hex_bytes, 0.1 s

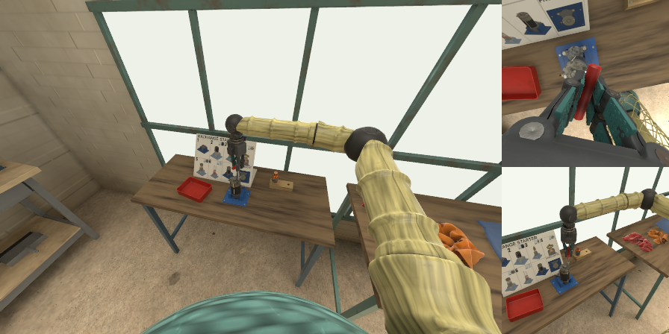R -66 554 669, 0 100 1, 73 0 -69, 14. Camera 821, 0 64 76, 100 0 0

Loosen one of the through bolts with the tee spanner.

8038048008007F85A4FFF
